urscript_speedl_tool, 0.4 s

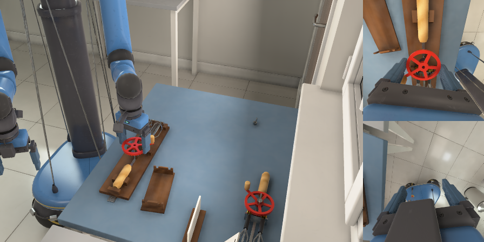R -481 772 770, 0 100 0, -98 0 -19, 94. L -154 794 896, 0 100 -1, -87 0 50, 83. Camera 1631, 0 61 79, 100 0 0

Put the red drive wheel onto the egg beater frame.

speedl(in_tool([0.000, 0.000, 0.000, 0.00, 0.00, 0.00]), a=5) # right
rq_move(0) # right
speedl(in_tool([0.000, -0.002, 0.043, 0.00, 0.00, 0.00]), a=5) # left
rq_move(58) # left
